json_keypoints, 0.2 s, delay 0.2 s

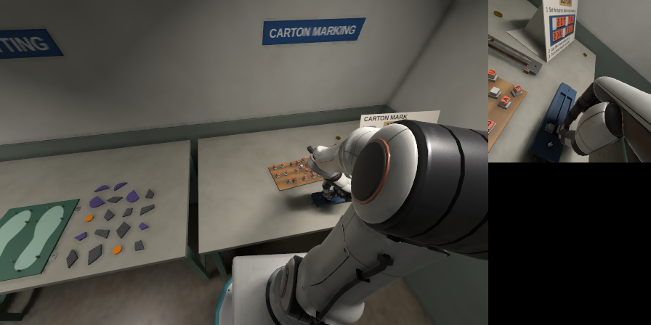R 415 -256 67, -1 -1 -100, 8 -100 1, 1, tips 22 49 176, 23 79 178, 9 64 89, -15 61 79, -31 59 72. Base. Camera 20 152 729, 67 -3 -74, -5 -100 0
{"arm": {"points": [415.2, -254.6, 186.8, 413.7, -245.0, 66.7, 415.4, -266.1, 66.8], "thumb": [22.2, 49.3, 176.3], "index": [23.1, 79.5, 178.1], "middle": [9.4, 63.9, 89.1], "ring": [-14.7, 61.0, 79.3], "little": [-31.3, 59.4, 72.0]}, "base": [0.0, 0.0, 0.000]}

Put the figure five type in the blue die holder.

{"arm": {"points": [415.0, -254.5, 178.2, 413.7, -245.6, 58.2, 415.2, -265.5, 58.3], "thumb": [23.5, 59.0, 173.5], "index": [24.8, 69.7, 175.0], "middle": [9.3, 63.8, 88.9], "ring": [-15.1, 61.5, 78.9], "little": [-30.4, 59.0, 72.4]}}
